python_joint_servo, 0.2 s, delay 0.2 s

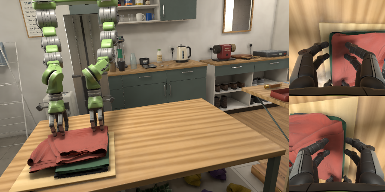R joints -9 18 29 41 151 90 -14, 635 -119 74, 21 -1 -98, -98 5 -21, 41, tips 18 -29 147, 18 28 147, -18 28 147, -18 -28 146. L joints -15 28 15 45 151 90 -14, 642 55 73, 21 -1 -98, 98 -5 21, 41, tips 18 28 146, 18 -29 146, -18 -28 146, -18 28 146. Torso joints 830. Base. Camera 1517 119 488, -93 18 -31, 21 97 -7
right.servo_j([-0.163, 0.319, 0.507, 0.709, 2.629, 1.574, -0.242])
right.gripper.move(0.041)
right.move_thumb(0.018, -0.029, 0.147)
right.move_index(0.018, 0.028, 0.147)
right.move_middle(-0.018, 0.028, 0.147)
right.move_ring(-0.018, -0.028, 0.146)
left.servo_j([-0.268, 0.494, 0.258, 0.779, 2.633, 1.572, -0.244])
left.gripper.move(0.041)
left.move_thumb(0.018, 0.028, 0.146)
left.move_index(0.018, -0.029, 0.146)
left.move_middle(-0.018, -0.028, 0.146)
left.move_ring(-0.018, 0.028, 0.146)
torso.move(0.830)
base.move(0.000, 0.000, 0.000)

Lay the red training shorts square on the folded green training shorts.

right.servo_j([-0.169, 0.242, 0.560, 0.763, 2.608, 1.621, -0.257])
right.move_index(0.018, 0.029, 0.147)
right.move_middle(-0.018, 0.029, 0.147)
left.servo_j([-0.276, 0.409, 0.308, 0.853, 2.611, 1.624, -0.259])
left.gripper.move(0.040)
left.move_thumb(0.018, 0.029, 0.146)
left.move_index(0.018, -0.028, 0.146)
left.move_ring(-0.018, 0.029, 0.146)
